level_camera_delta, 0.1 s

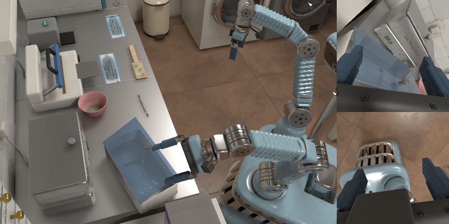R 343 969 1221, 0 100 0, 48 0 88, 94. L 3 807 499, -92 37 -11, -36 -71 61, 94. Camera 1891, 2 76 65, 100 -2 0

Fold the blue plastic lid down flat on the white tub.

R500500500500500500500 L509524507501500496500
